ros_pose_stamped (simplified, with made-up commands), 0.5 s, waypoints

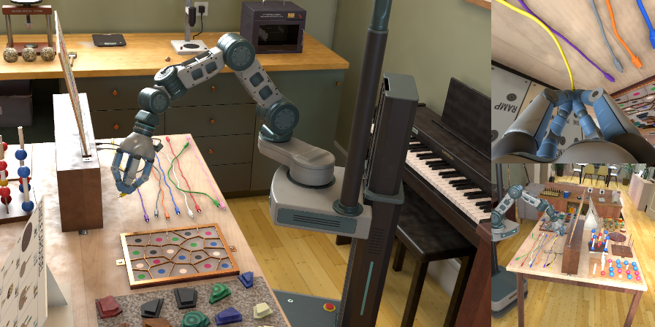R 580 266 73, 18 45 -87, -42 84 35, 0, tips 0 -11 159, 12 0 159, 0 8 158, -10 0 158. Base. Camera 37 1670 925, 12 -88 -45, -98 -17 7
pose: {position: {x: 0.5801, y: 0.2657, z: 0.0726}, orientation: {x: -0.189, y: 0.949, z: 0.212, w: 0.137}}
gripper: {position: 0.0000}
thumb: {thumb_x: 0.0000, thumb_y: -0.0106, thumb_z: 0.1595}
index: {index_x: 0.0122, index_y: 0.0000, index_z: 0.1595}
middle: {middle_x: 0.0000, middle_y: 0.0084, middle_z: 0.1576}
ring: {ring_x: -0.0099, ring_y: 0.0000, ring_z: 0.1581}
base: {forward: 0.0000, left: 0.0000, turn_left: 0.000}

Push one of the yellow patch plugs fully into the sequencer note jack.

pose: {position: {x: 0.5882, y: 0.2642, z: 0.0790}, orientation: {x: -0.014, y: 0.968, z: 0.181, w: 0.175}}
thumb: {thumb_x: 0.0000, thumb_y: 0.0115, thumb_z: 0.1465}
index: {index_x: -0.0183, index_y: 0.0000, index_z: 0.1400}
middle: {middle_x: 0.0000, middle_y: -0.0172, middle_z: 0.1411}
ring: {ring_x: 0.0166, ring_y: 0.0000, ring_z: 0.1407}
base: {forward: 0.0002, left: 0.0000, turn_left: 0.001}
